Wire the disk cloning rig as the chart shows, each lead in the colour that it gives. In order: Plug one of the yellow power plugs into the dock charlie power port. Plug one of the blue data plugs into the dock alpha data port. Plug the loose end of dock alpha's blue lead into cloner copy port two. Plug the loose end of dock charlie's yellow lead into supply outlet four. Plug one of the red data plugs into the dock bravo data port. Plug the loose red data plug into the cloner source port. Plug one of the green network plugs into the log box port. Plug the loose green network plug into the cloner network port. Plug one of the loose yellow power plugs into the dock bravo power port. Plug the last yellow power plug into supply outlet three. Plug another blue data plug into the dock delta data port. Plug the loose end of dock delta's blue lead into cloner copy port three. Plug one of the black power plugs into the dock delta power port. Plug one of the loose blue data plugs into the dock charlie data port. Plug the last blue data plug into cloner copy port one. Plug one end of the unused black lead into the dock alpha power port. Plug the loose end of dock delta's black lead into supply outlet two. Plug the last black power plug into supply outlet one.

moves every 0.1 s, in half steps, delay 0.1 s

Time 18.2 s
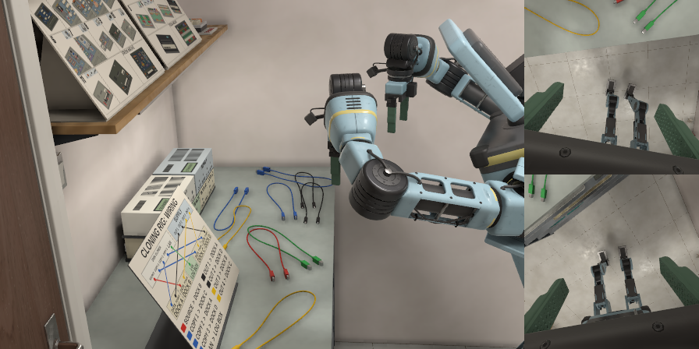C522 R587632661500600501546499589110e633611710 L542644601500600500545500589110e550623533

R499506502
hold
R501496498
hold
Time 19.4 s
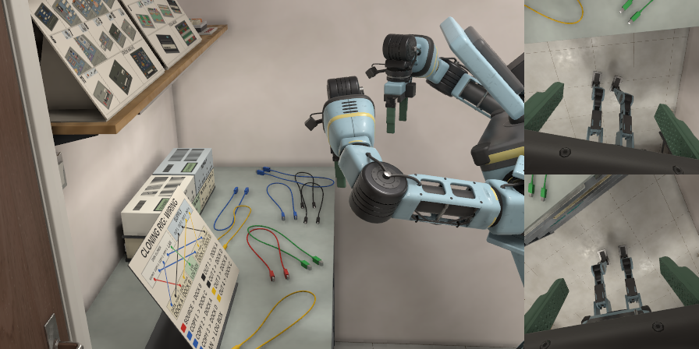C522 R586633661501600500546500589110e633612711 L547646606511599511540485591110e550625531

L535498534520486475500e498514492
L538492536522484471500e500510490
L544486538523482467500e500512486
L549478538524480461500e500514486
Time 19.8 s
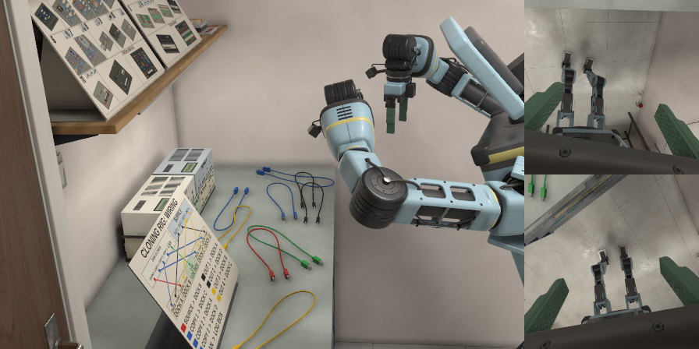C522 R586633661501600500546500589110e633612711 L555644614529591529523464590110e549628530

L548470540525478456500e500516486
L548458540524476451500e500518486
L546450539523474445500e499522487
L542440538522472440500e501522481
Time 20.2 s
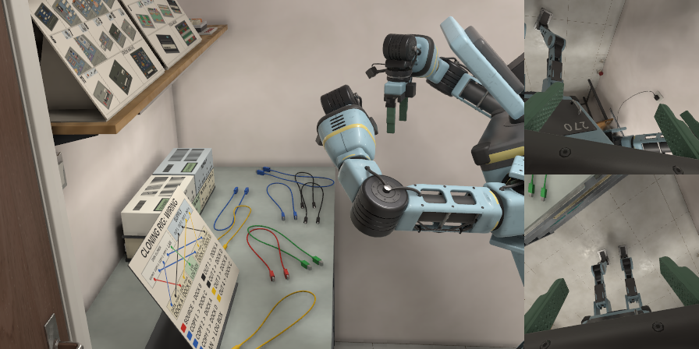C522 R586633661501600500546500589110e633612711 L564638622548574548496447585110e549631527

L532430534519470433500e502522479
L523418530516470426500e502518482
L512412525514470423500e502522482
L498410521510470417500e504522476
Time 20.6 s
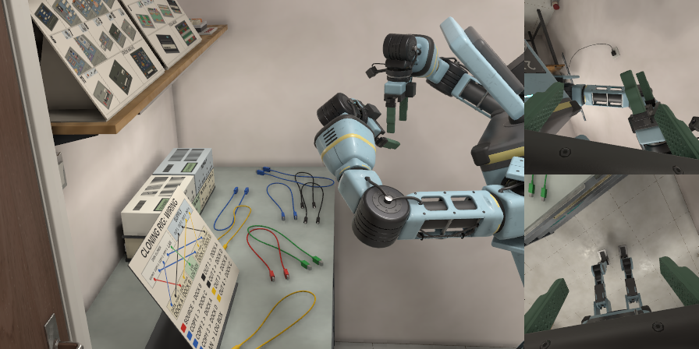C522 R586633661501600500546500589110e633612711 L570619629563531571445454570110e550636523

L480408515509472412500e504524481
L462408510507474408500e505522479
L446414504503474403500
L430424500501476399500
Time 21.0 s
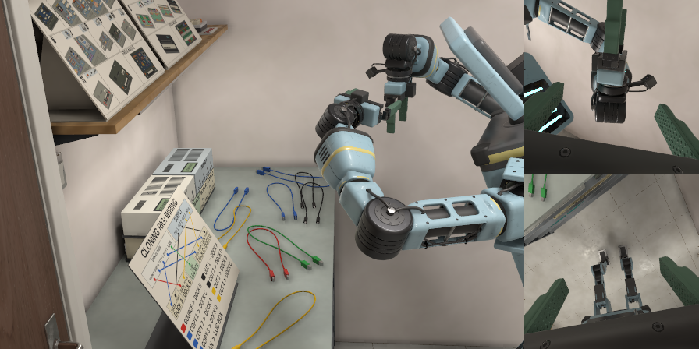C522 R586633661501600500546500589110e633612711 L563600632553487584416501554110e551640518

L412436493501480396500
L399454489500482393500
L389474485499482392500
L387492481499484392500
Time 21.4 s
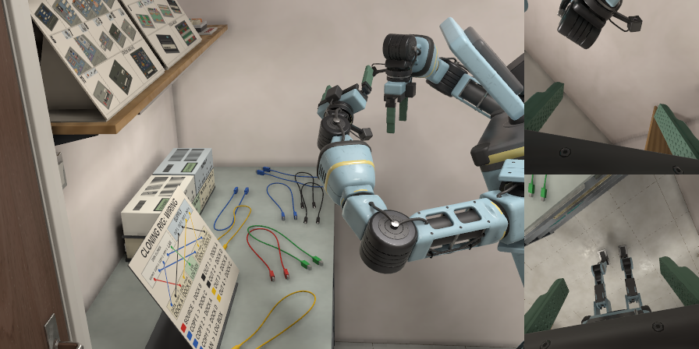C522 R586633661501600500546500589110e633612711 L542590630517459589435564542110e552645514

L389508475501484396500
L394524471501484399500
L401536464501484403500
L415542458502482409500e514508473
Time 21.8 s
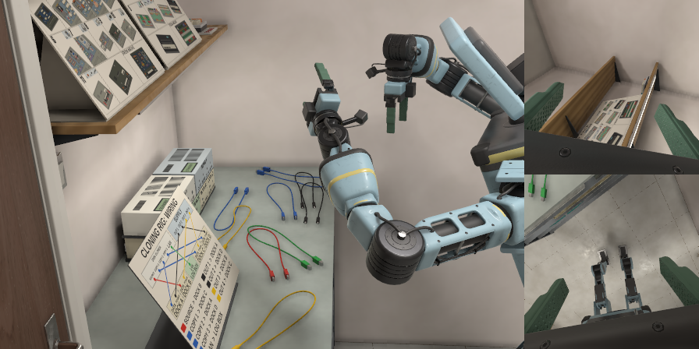C522 R586633661501600500546500589110e633612711 L520594623475462589493592538110e555647508

L426552452501480413500e515510471
L435566450500480418500e514508476
L441578445498478421500e516506472
L449588441497476423500
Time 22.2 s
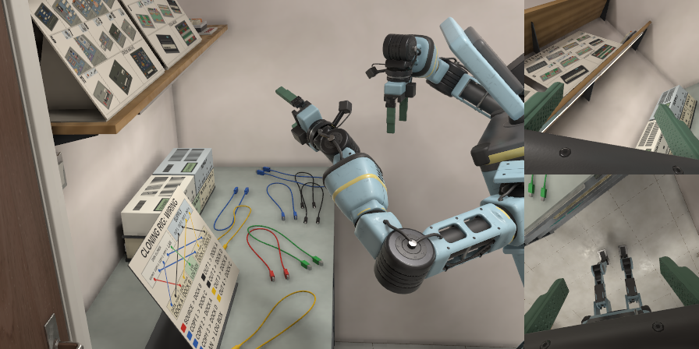C522 R586633661500600500546500589110e633612711 L505608613445487582542581541110e558649502

L459598440498472426500
L470604438496470427500
L482606434497470430500
L493604432495470433500
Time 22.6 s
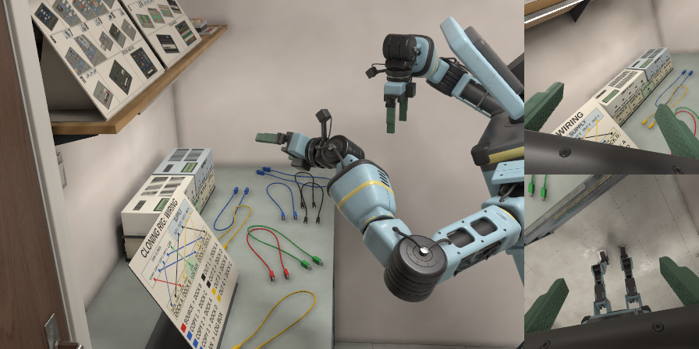C522 R586633661501600500546500589110e633612711 L498629599431523569569550552110e562649496

L503598432494470438500
L514590434494470442500e513504485
L520582436493470447500
L526574438492472451500
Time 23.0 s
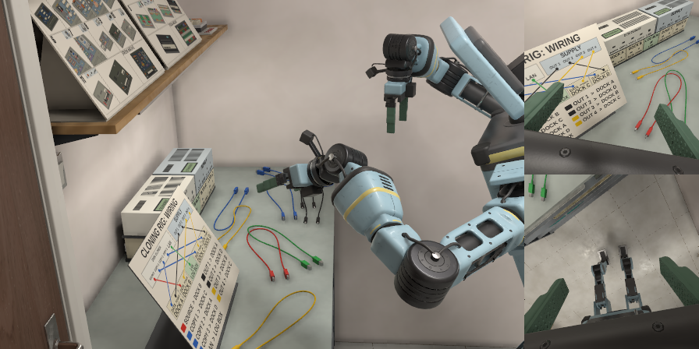C522 R586633661500600500546500589110e633612711 L501649585435555552571521567110e566650492

L529566440491474457500
L531558444490474462500
L533550448490476464500
L533544452491478467500e507504493
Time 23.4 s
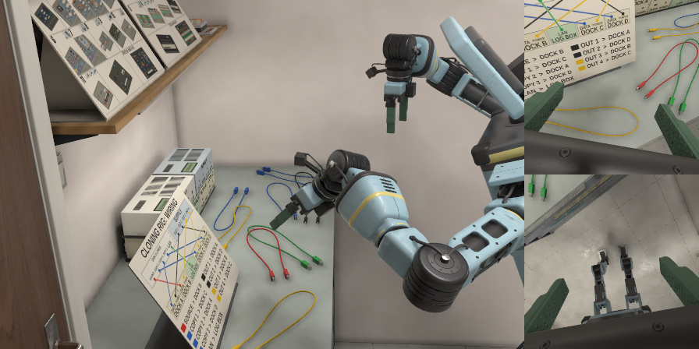C522 R586633661501600500546500589110e633612711 L508662572446576536561506579110e569649488

L532536457490480472500
L528528463491484477500
L524522468494486481500
L521518473494488484500
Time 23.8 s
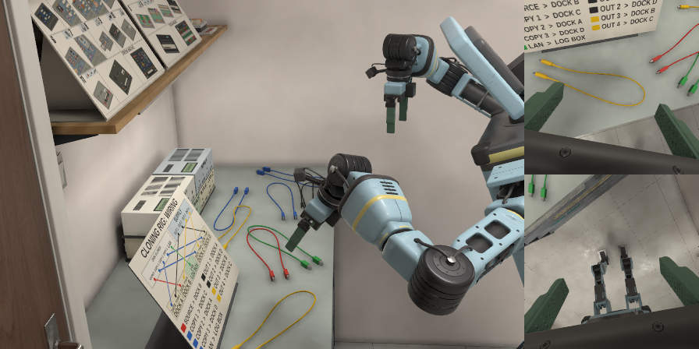C522 R586633661501600500546500589110e633612711 L514668564456586525551500586110e570649486

L517514478493490488500
L512508486496494492500
L507504493496496495500
L502502497
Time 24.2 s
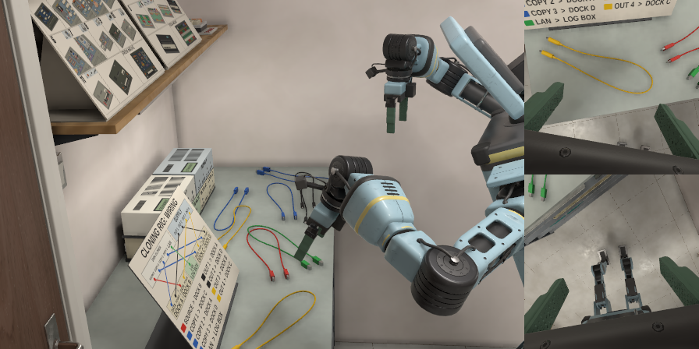C522 R586633661501600500546500589110e633612711 L517670561461590520546500589110e571649486

hold
hold
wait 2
R501500496497500501500
R501502491493502500500
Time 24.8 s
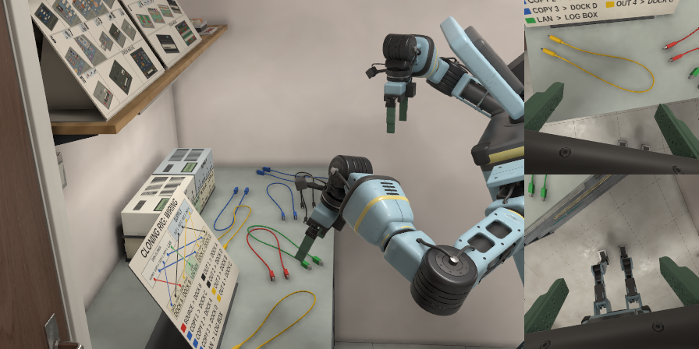C522 R586633661500600500546500589110e633612711 L517671560461590519546501589110e571649486

R502504487488504499500
R501506484484504499500
R501506477479504498500e505512511
R503504471475508497500e508510513
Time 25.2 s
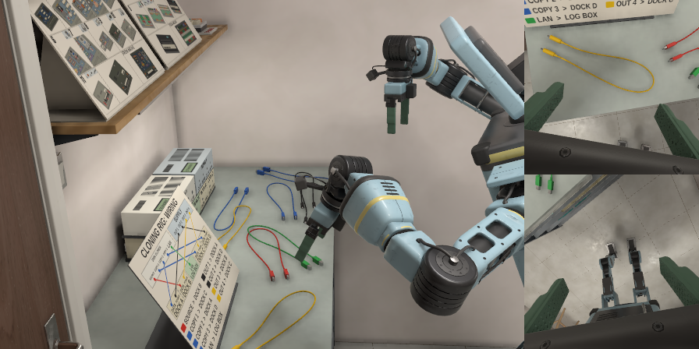C522 R587634657501599488549510587110e634614712 L517671560461590519546501589110e571649486

R504500466471510497500e508510513
R506496463467512495500e510516517
R505494460462512491500e509524518
R505486457458514491500e509522518
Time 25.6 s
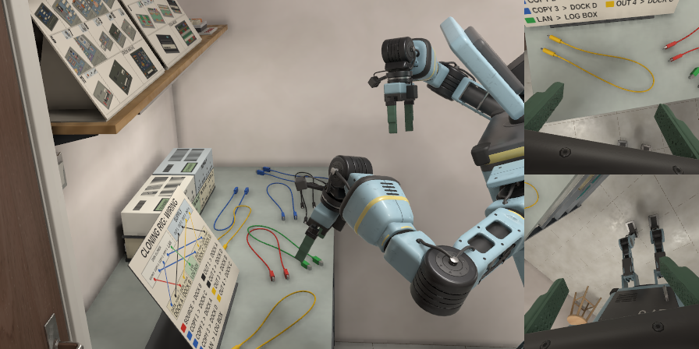C522 R588633649503594465556528578110e635617715 L517671560461590520546500589110e571649486

R506480456455518488500e513524521
R507472454451520486500e513528521
R505462457448522484500e516530523
R503452461444524479500e519526522
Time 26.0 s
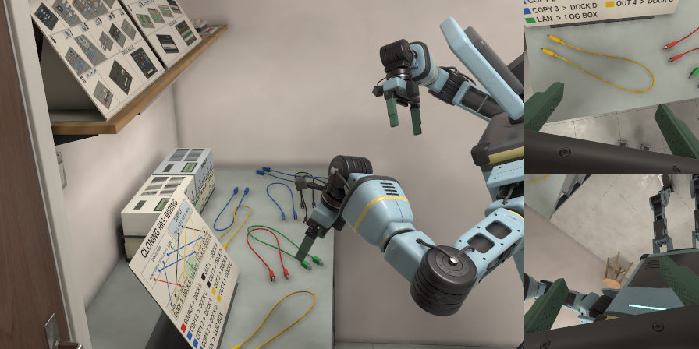C522 R589627639504575434570546555110e638623720 L517671560461590520546500589110e571649486

R500442468443526473500e520530524
R497434476439528468500e522534525
R492426487437530464500e522538525
R486418500437530461500e523536523
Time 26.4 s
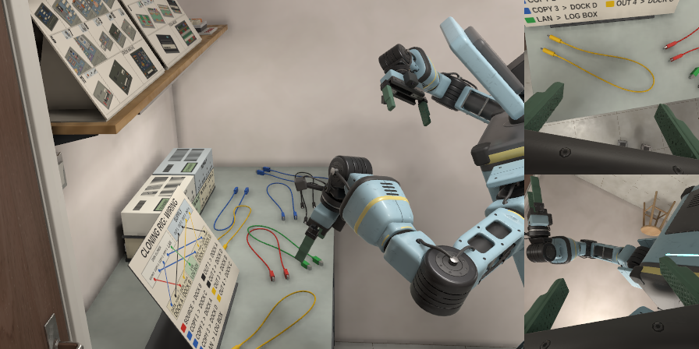C522 R589613634499539408588544518110e643629725 L517671560461590520546500589110e571649486

R478416514435530458500e526536523
R470416530432530454500e529534522
R462418549430528450500e531534521
R453428565429528444500e534534521
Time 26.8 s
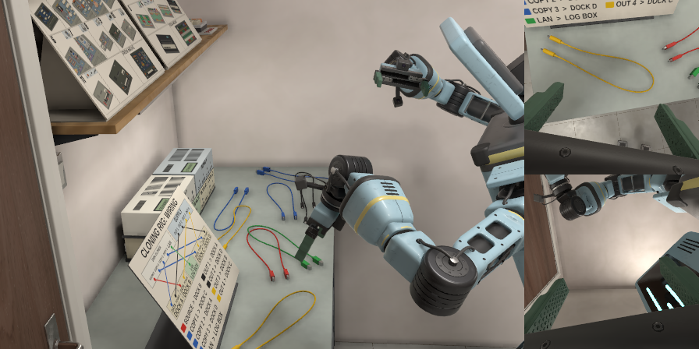C522 R583596640484493402598511483110e649636729 L517671560461590520546500589110e571649486

R446436582429528441500e535534519
R442452596427526440500e534536518
R440470609426524438500
R436490621426524435500
